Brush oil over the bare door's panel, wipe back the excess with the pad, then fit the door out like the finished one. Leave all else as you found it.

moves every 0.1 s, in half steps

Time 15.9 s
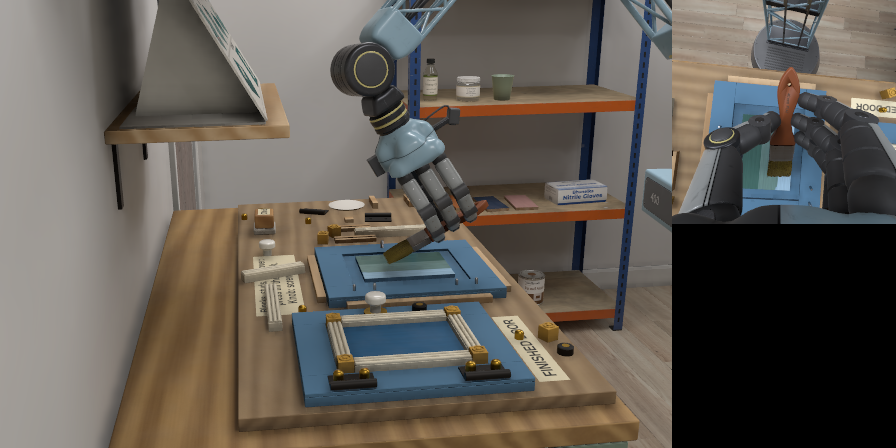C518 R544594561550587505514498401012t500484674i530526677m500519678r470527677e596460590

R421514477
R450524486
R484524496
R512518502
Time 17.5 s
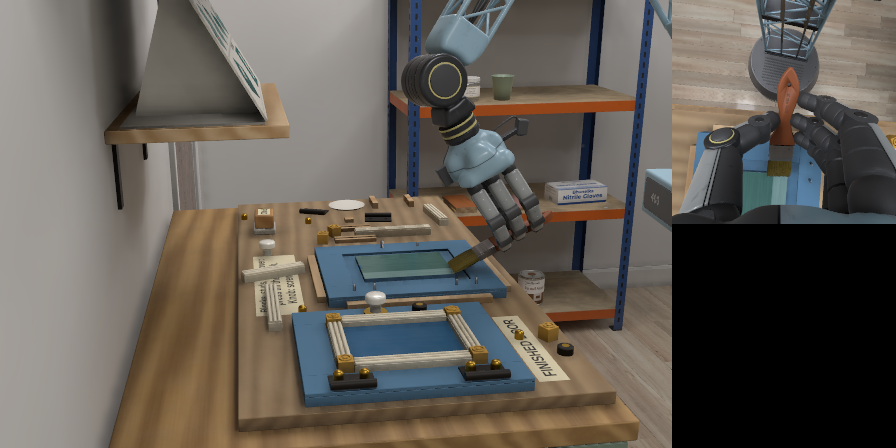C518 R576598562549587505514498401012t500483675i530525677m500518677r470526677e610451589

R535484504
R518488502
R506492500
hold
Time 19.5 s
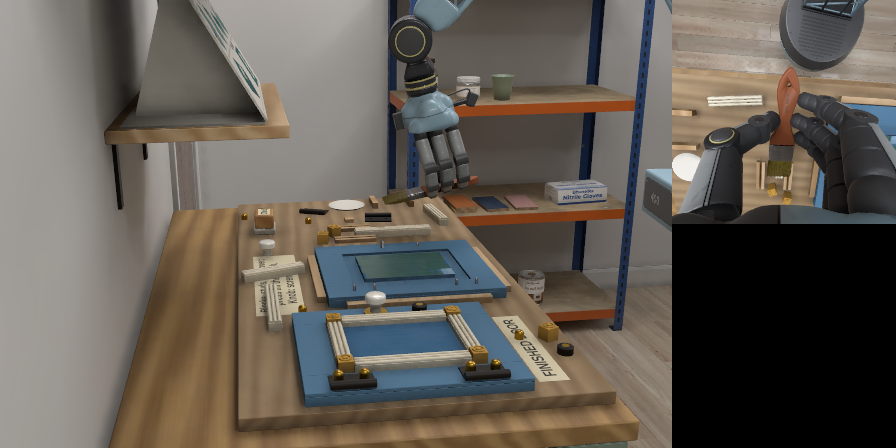C518 R553595628523597501512499401012t500483675i530525677m500518677r470526677e622449608

R455518609501502515500
R455520609501500515500e492528561
R455522609500500517500e493532566
R455526609498502516500e490536562
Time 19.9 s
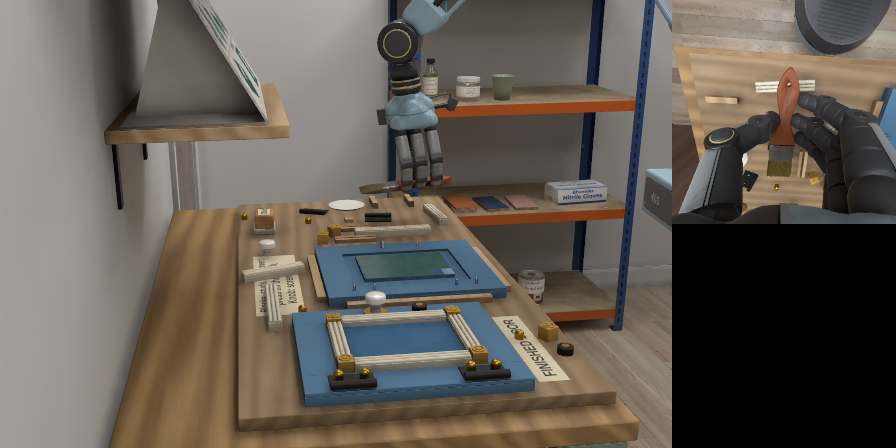C518 R544599652512599500511499401012t500483675i530525677m500518677r470526677e619456621

R454530607500502517500e486540561
R456534601501500515500
R464538587500500513500
R472540571500502511500
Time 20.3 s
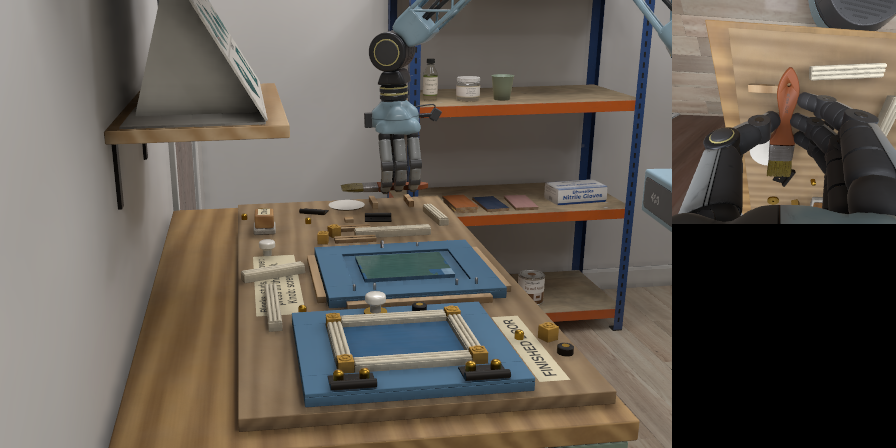C518 R535607673503600499510499401012t500483675i530525677m500518677r470526677e616465635

R479536546501502509500
R489528524
R495518507
R497508501
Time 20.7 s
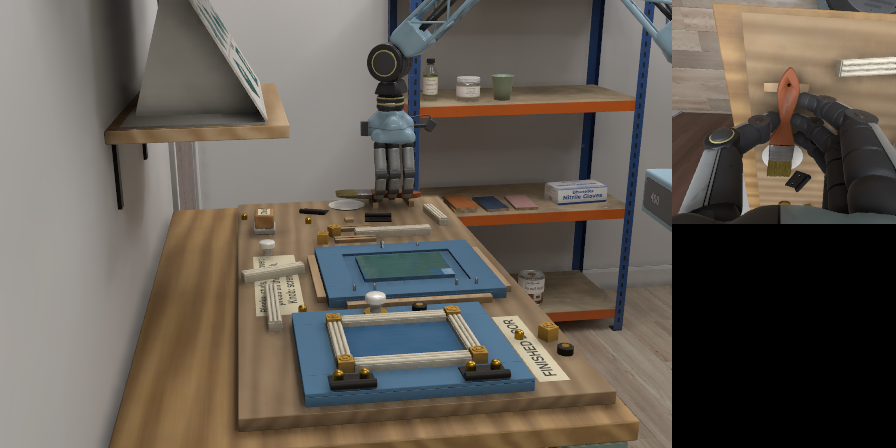C518 R533612678501600500510499400012t500483675i530525677m500518677r470526677e614470640

hold
hold
R499494497
R500486494
R504474478501498498500
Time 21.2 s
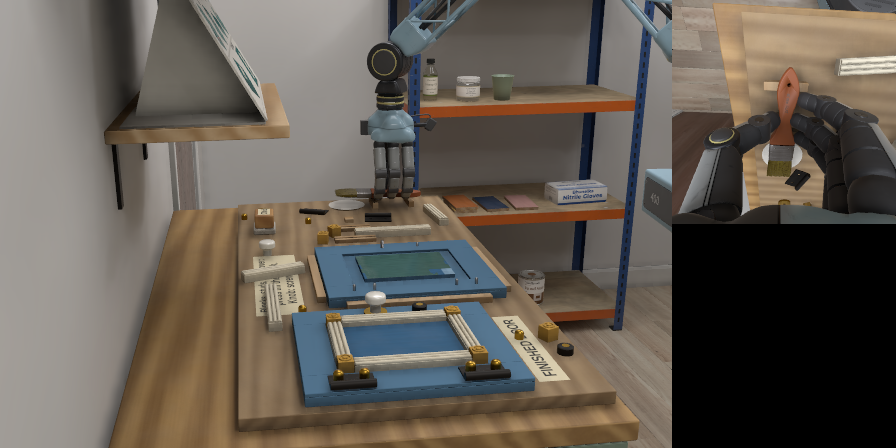C518 R533611677501600500510500400012t500483675i530525677m500518677r470526677e614470639

R508464460501498496500
R512458432501500492500m500477488r500491498
R517458408500500487500
R519462392501498485500
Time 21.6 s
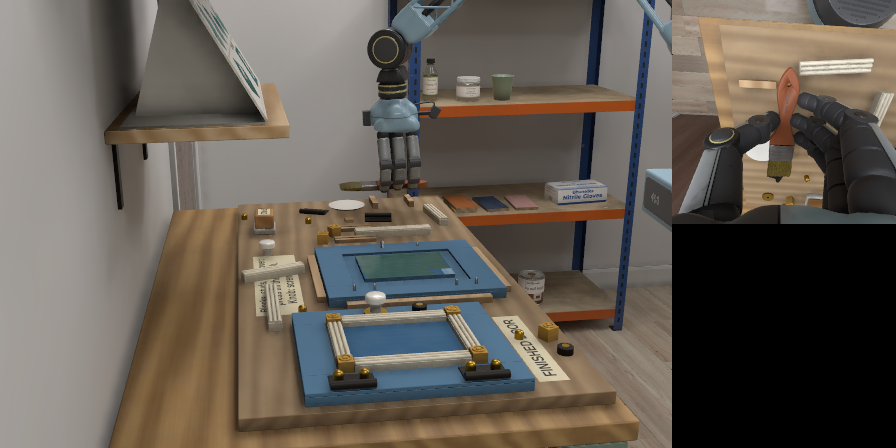C518 R535603663506600501511500401012t500483675i530525677m500518677r470526677e616462630

R521468384501498485500
R523472379500498483500
R523474379500498483500
R522478378500498483500
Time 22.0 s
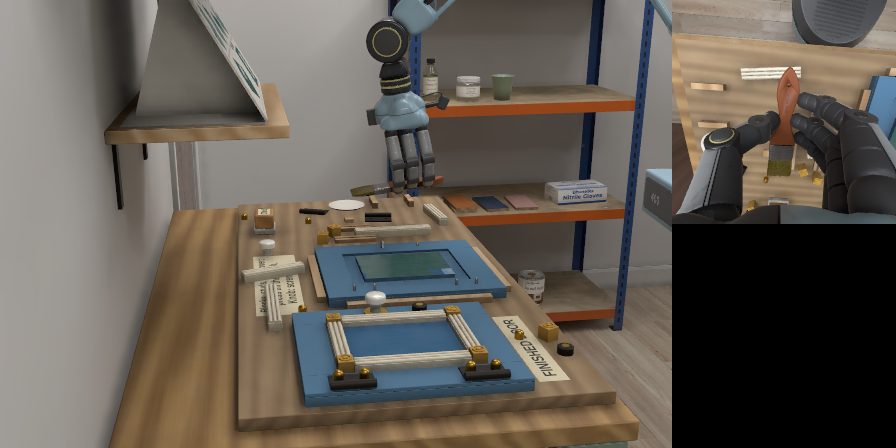C518 R540596638517599502512500401012t500483675i530525677m500518677r470526677e616455616

R522482376500498483500
R522486376500500483500
R520486375500500483500
R523490374500498483500
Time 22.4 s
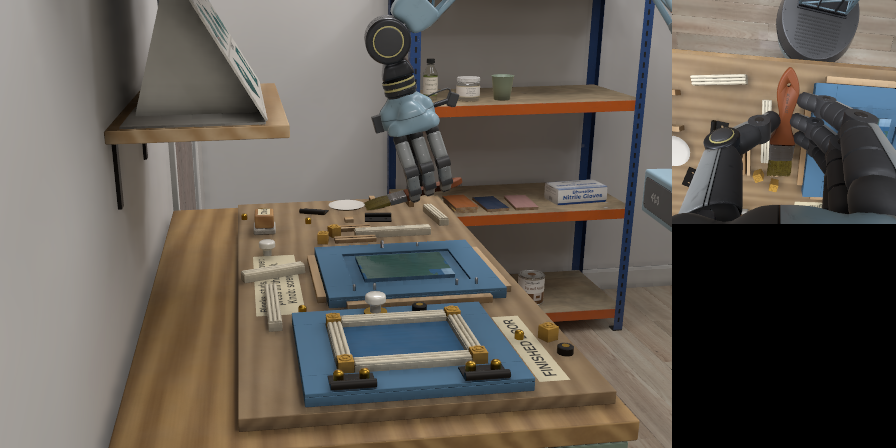C518 R545593611528596503513499401012t500483675i530525677m500518677r470526677e614452604

R522494376500498483500
R522498376500498483500
R522500376500498483500
R522504378500498483500
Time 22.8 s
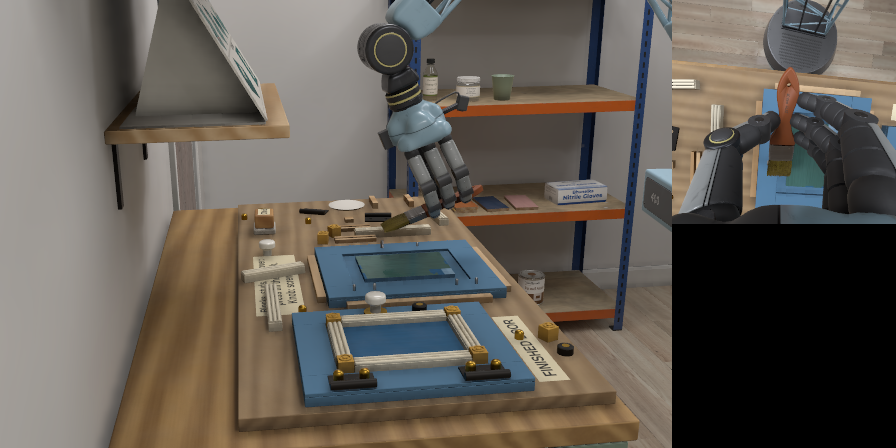C518 R550592584539592505515499401012t500483675i530525677m500518677r470526677e609452595

R521510384499500485500
R519512403500500487500
R515512425500500489500
R509510452498500493500
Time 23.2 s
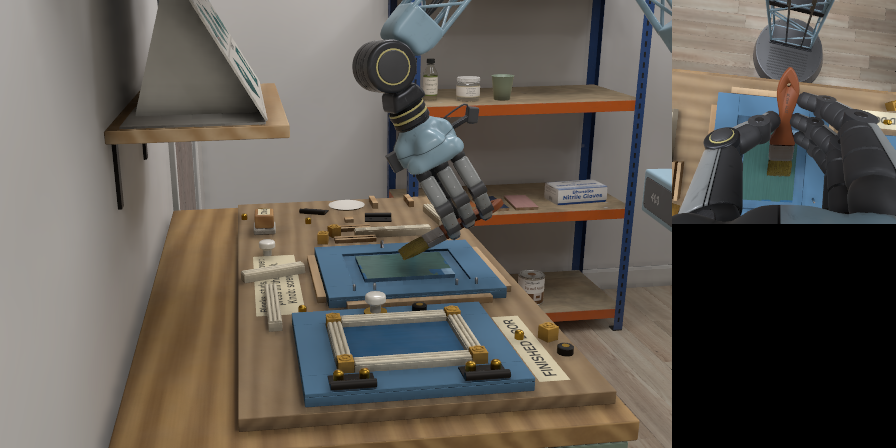C518 R555594563548587506515498401012t500483675i530525677m500518677r470526677e602456588

R502508477
hold
R501500498
hold
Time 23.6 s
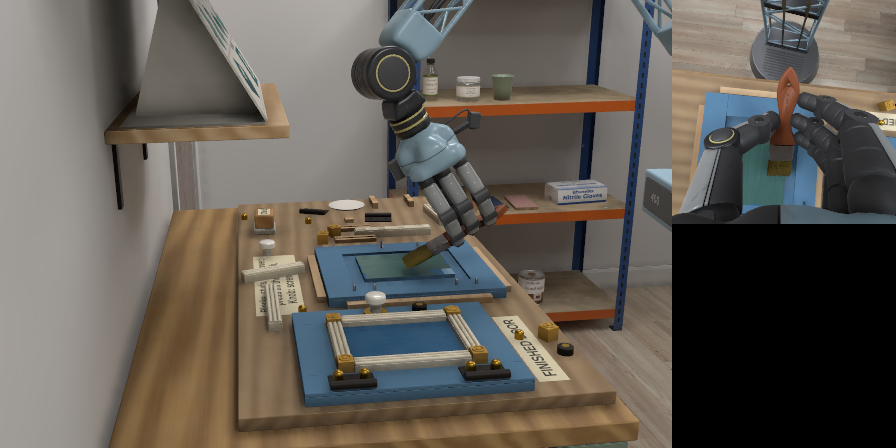C518 R555595560549587505515498401012t500483675i530525677m500518677r470526677e600457588

hold
R504504501
R508510503
R516518504
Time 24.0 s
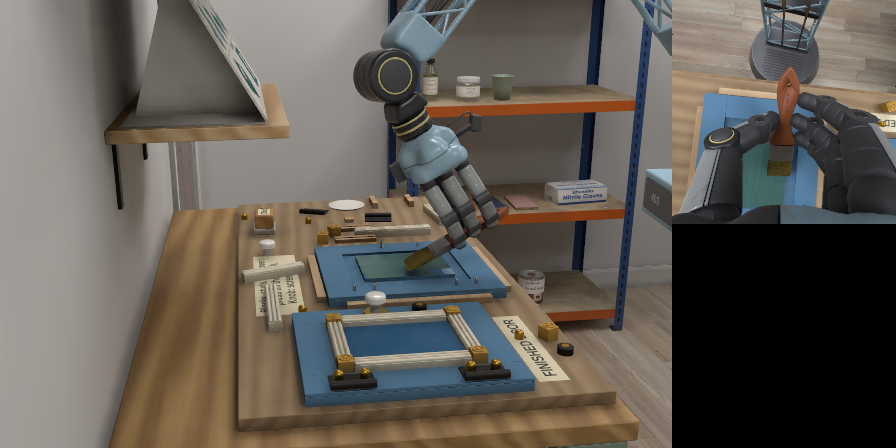C518 R556597560549587505515497401012t500483675i530525677m500518677r470526677e600457588

R523522502
R531516503
R537508505
R540502506
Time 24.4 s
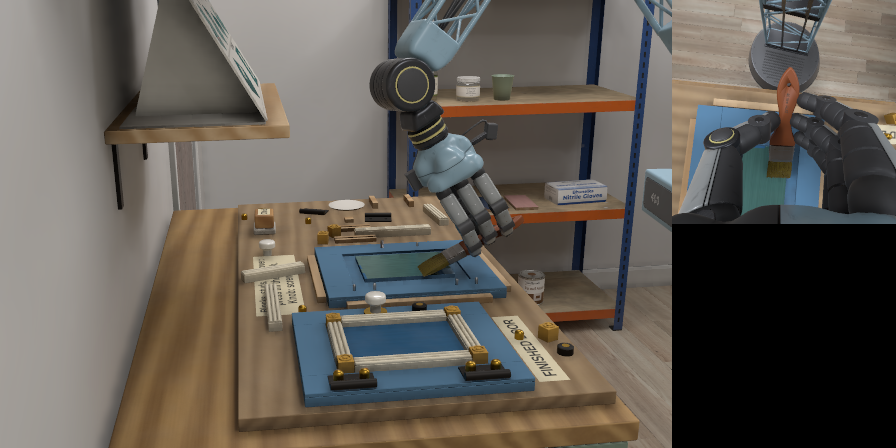C518 R563600561549587505515497401012t500483675i530525677m500518677r470526677e602456588

R541500504
R541500504501500498500
R541500504
R541498504
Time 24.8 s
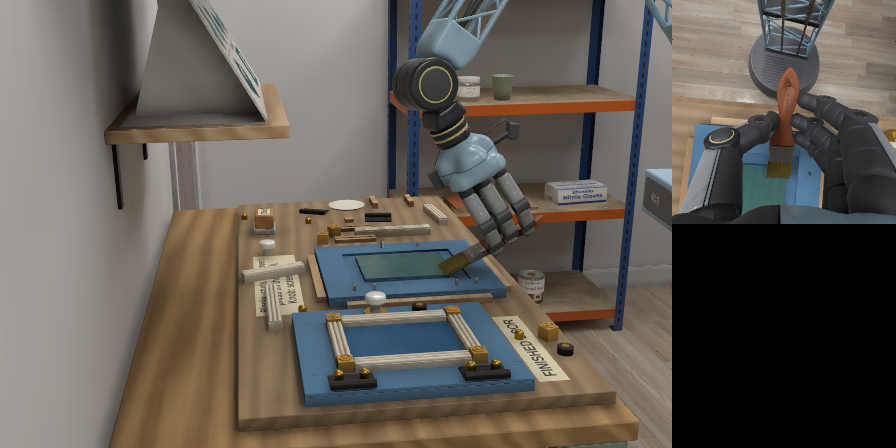C518 R572600562549587505515498401012t500483675i530525677m500518677r470526677e607452587

R541496504
R533488504
R525480503
R518478502
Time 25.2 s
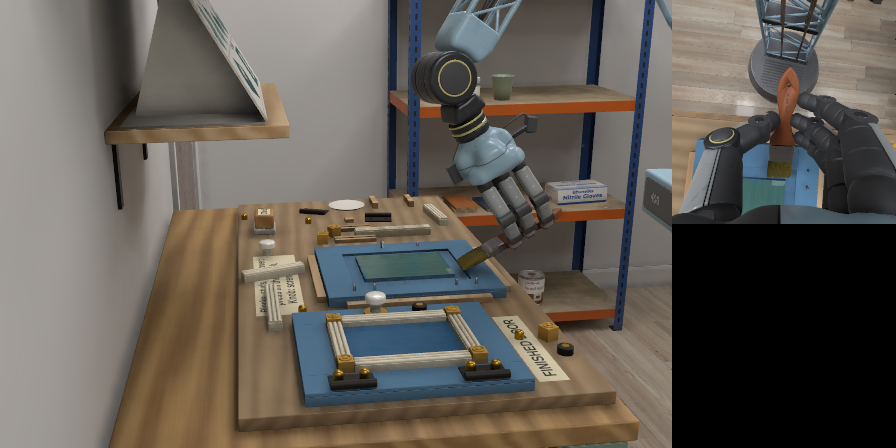C518 R579597562549587505515498401012t500483675i530525677m500518677r470526677e613449587

R510484502
R502492501i500494499
hold
hold
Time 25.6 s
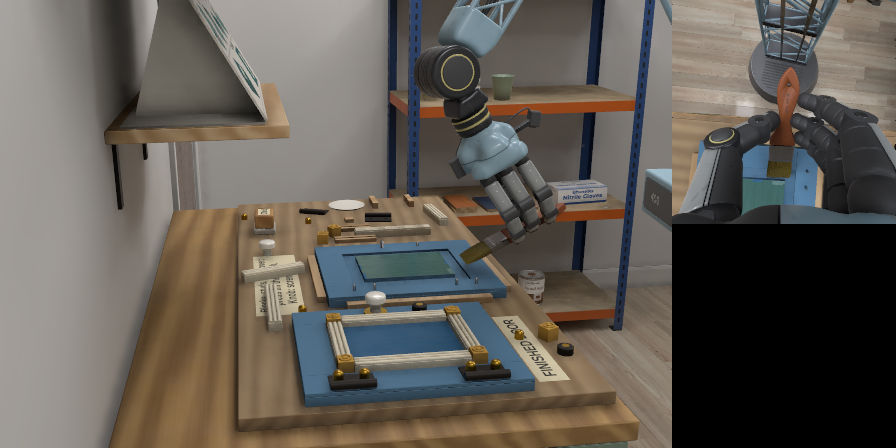C518 R580595562549587505515498401012t500483675i530525677m500518677r470526677e615447586

hold
R497496508
R492492521499500502500
R484488543500500506500
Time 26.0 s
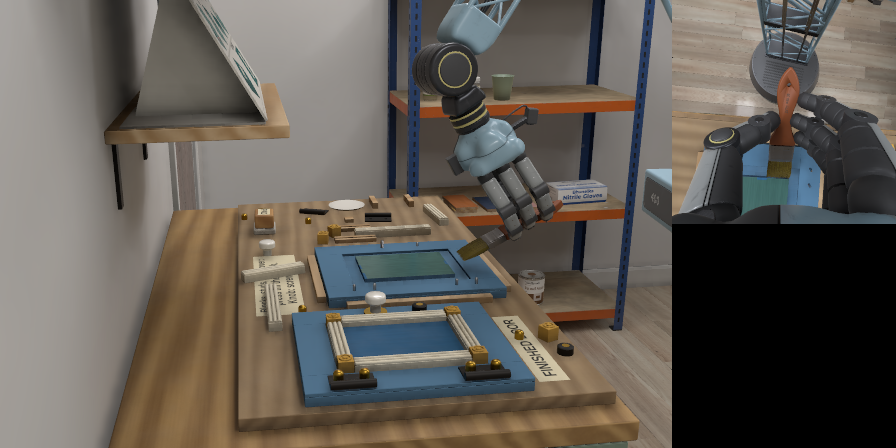C518 R578594565548587505515497401012t500483675i530525677m500518677r470526677e616447587

R476486564499500508500
R466486586498500510500
R458490602498502512500
R457494610499500515500
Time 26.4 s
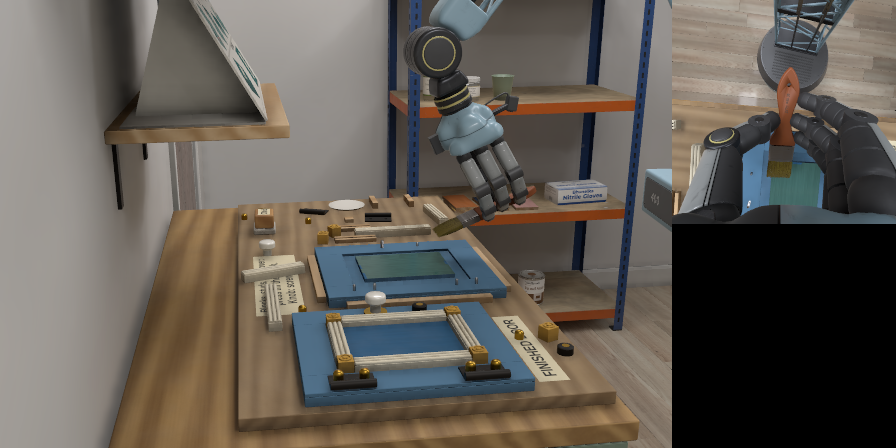C518 R571592585541591503514497401012t500483675i530525677m500518677r470526677e621445591

R457498612499500515500e513502541
R457500612499500515500
R454504613499500515500
R457506612499500515500
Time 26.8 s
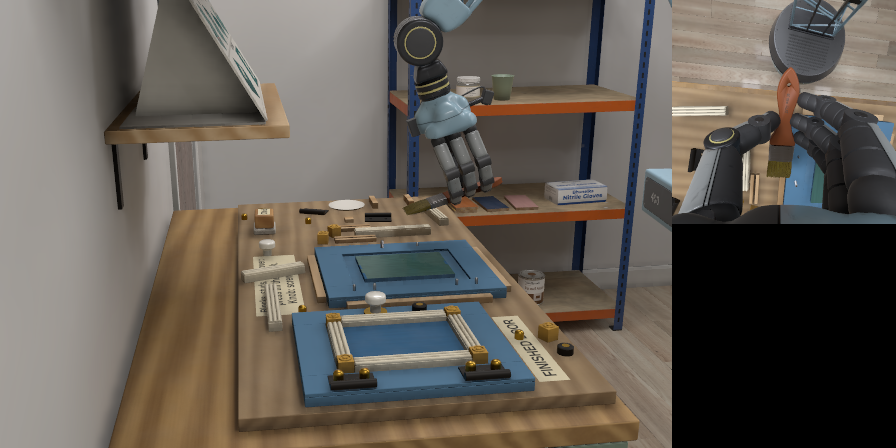C518 R561592609532595501515497401012t500483675i530525677m500518677r470526677e623447601

R457510612499500515500
R455514611499500515500
R455516609499500515500
R455518609499500515500
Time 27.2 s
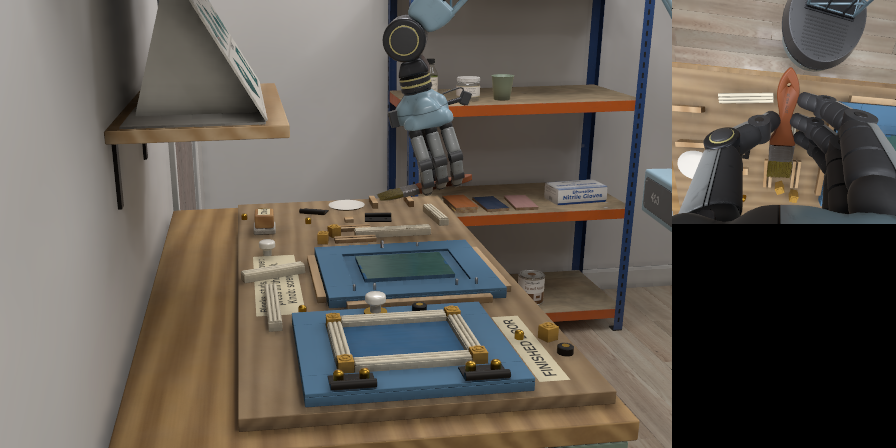C518 R551595634522597500515496401012t500483675i530525677m500518677r470526677e621451611

R457520610499500515500
R457524610499500515500
R457526610501500515500
R456530607501500515500
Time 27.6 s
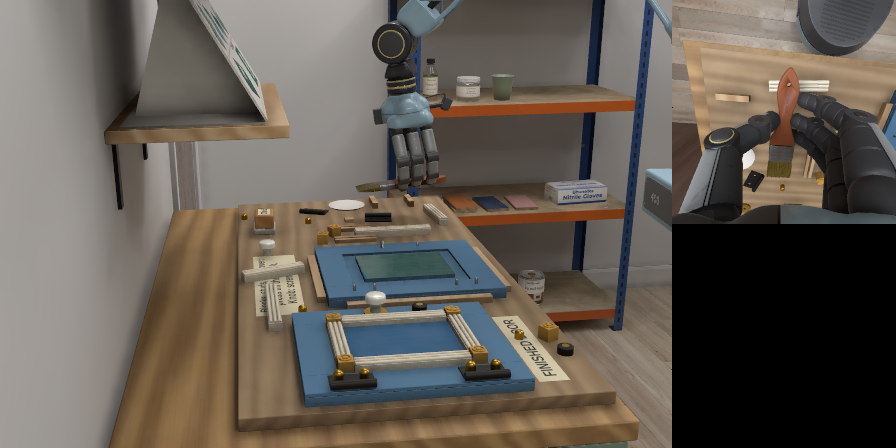C518 R542600658513599499515497401012t500483675i530525677m500518677r470526677e618458624

R458534602499500515500
R463538589500500513500
R470538570500500511500
R480534544
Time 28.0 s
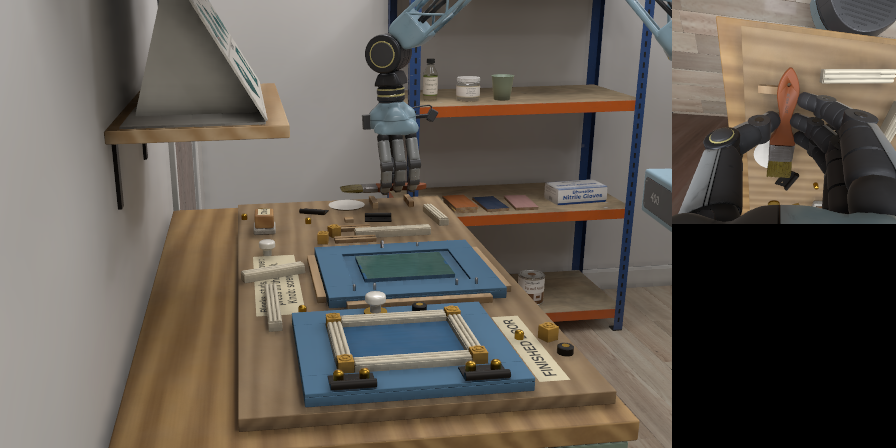C518 R535608676505600497515496401012t500483675i530525677m500518677r470526677e614468637

R487528523500500504500
R495518509
R500510500
hold
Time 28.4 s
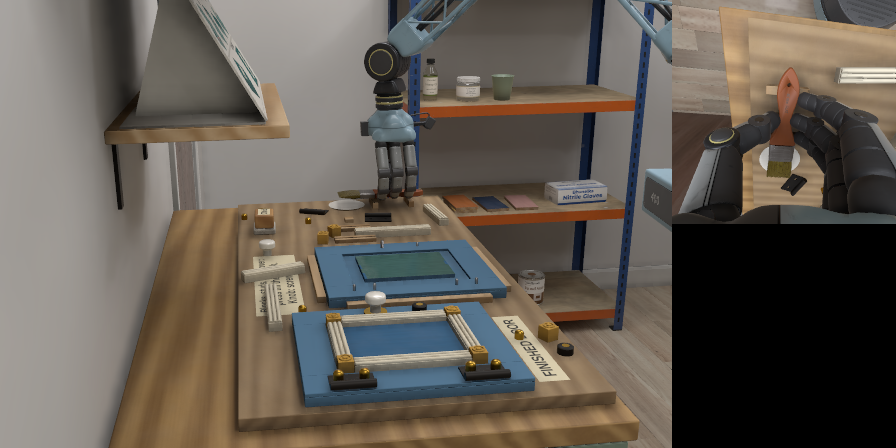C518 R534612678504600497515497401012t500483675i530525677m500518677r470526677e613471640

R499500497
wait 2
R500498500t500516493i500495498m500482492r500494498
Rt500505498i500498500m500494498r500498500
R500498500t500499500i500501500m500501500r500501500
hold
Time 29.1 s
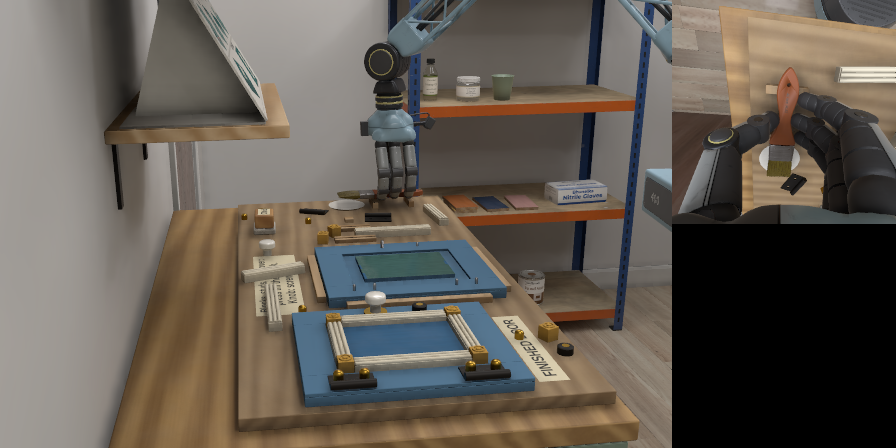C518 R534612678504600498515497401015t500481675i530526678m500519677r470527678e613471640

R500498500i500501500r500501500
Rt500500499i500501500m500500499r500501500
Rt500497500i500503500m500503500r500503500
R500498500t500490500i500507500m500509500r500507500
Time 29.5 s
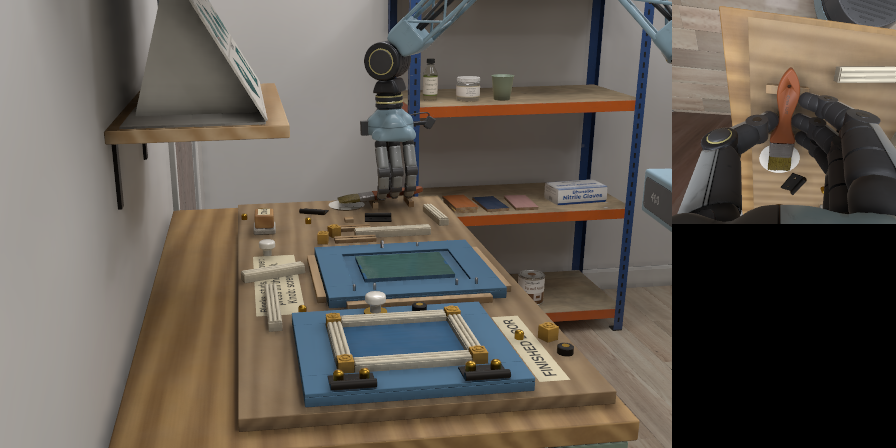C518 R534611678504600498515497401019t500479675i530528678m500521677r470529678e613471640

R500492500t500483500i500510500m500513500r500510500
R501486498t500486501i500509501m500511501r500509501
R497482497i500505501r500505501
R492480493i500501500r500501500
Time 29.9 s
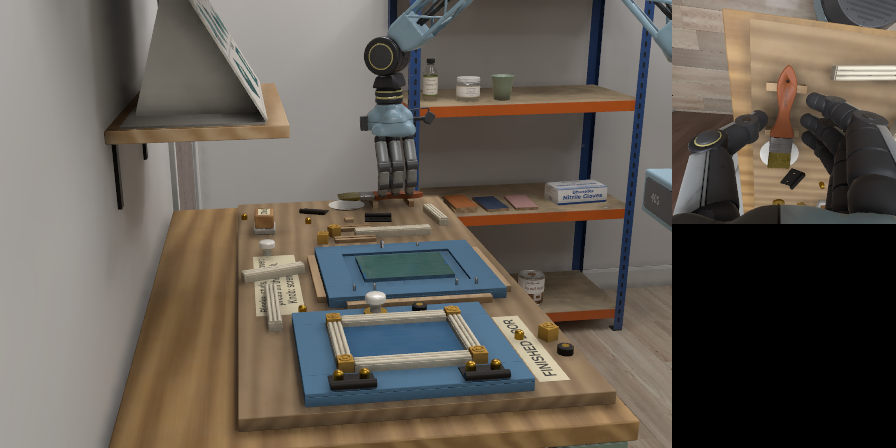C518 R533608677504600498515497401045t500465676i530537678m500533678r470539678e614470639

R473474481i500499500r500499500
R457470471500502500500i500498500r500498500
R456478469t500499500i500497500r500497500
R465490474r500497500
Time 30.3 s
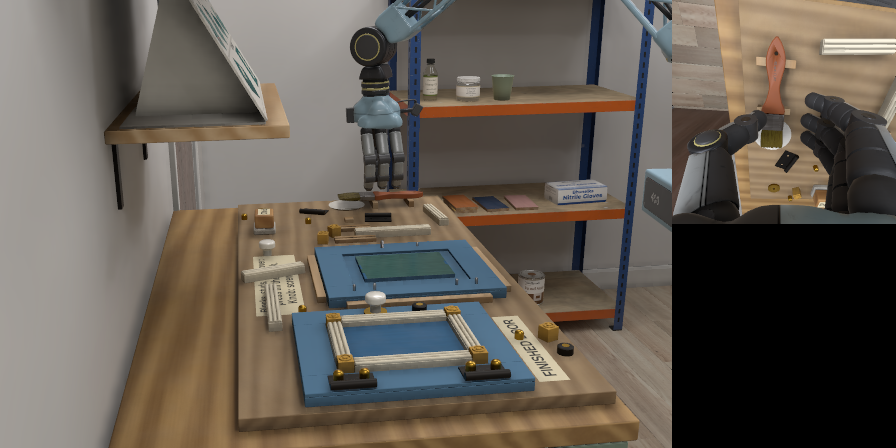C518 R525603672504600498514497401046t500464676i530535678m500534678r470536678e611469636

R480496486r500497500
R493500495
hold
hold
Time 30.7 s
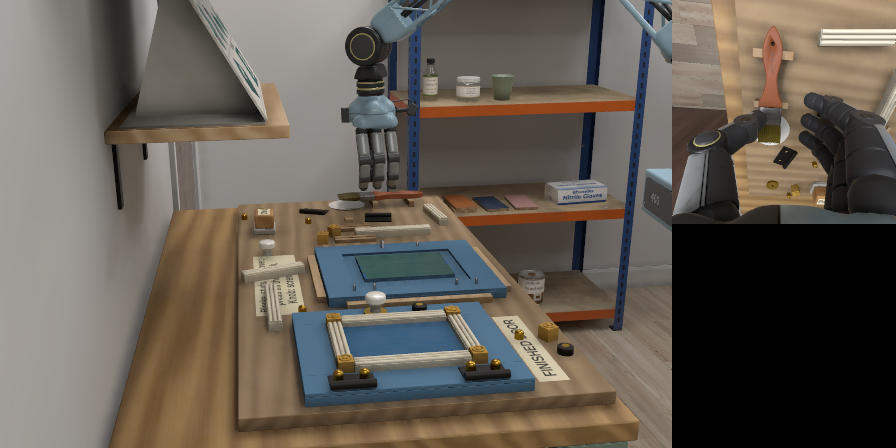C518 R523603671504600498514497401047t500464676i530534678m500534678r470534678e609470635

Ri500501500m500501500r500501500
Rt500492503i500512502m500509502r500513502
Rt500473506i500537503m500527505r500537503
Rt500456503i500573489m500544502r500573489
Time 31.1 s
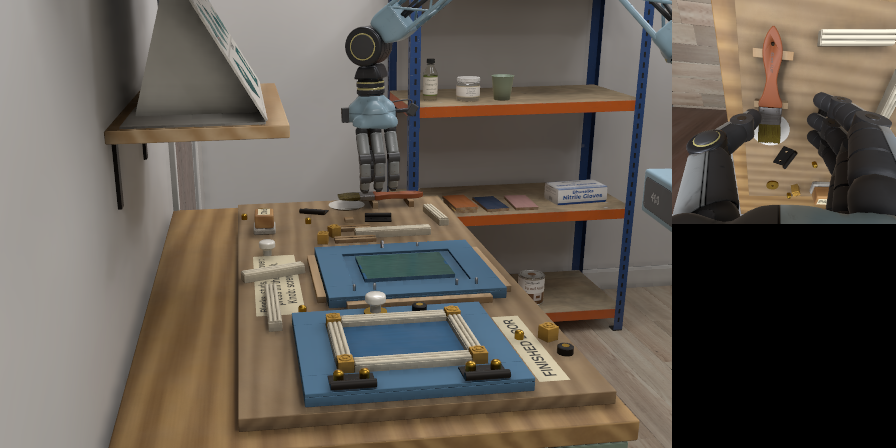C518 R523603671504600497514497401077t500450680i530557682m500550682r470557682e610470635

Rt500453498i500568483m500546498r500568483
Rt500466495i500546482m500532495r500546482
Rt500480495i500520488r500519489
Ri500512491r500512491
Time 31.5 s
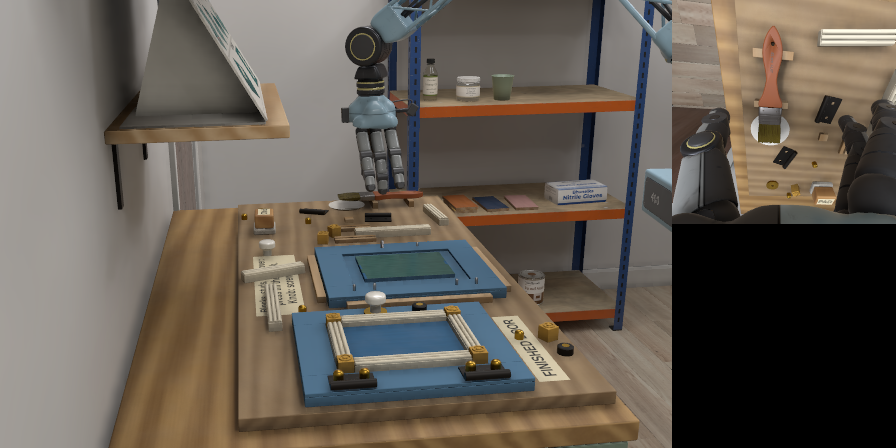C518 R523603671504600497514497401153t500411677i530616663m500589678r470616664e610470635

Ri500509492r500509492
Rt500499499m500499500r500507494
R493496495t500504499i500504497m500495500
R486492491500502500500t500508500m500491500
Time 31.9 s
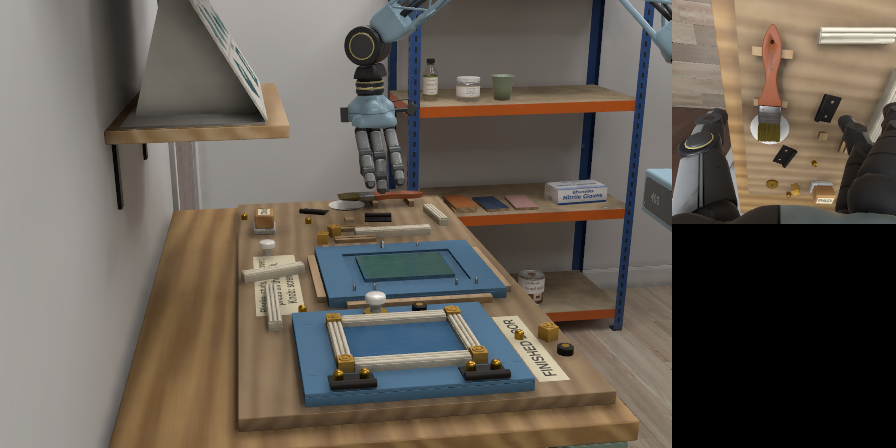C518 R523603670504600497514497401152t500411676i530625656m500586678r470624657e609470635

R478490483t500510500m500490500
R471488481497502501500t500510500m500490500
R463484474t500509500m500490500
R456482469t500507499m500489499
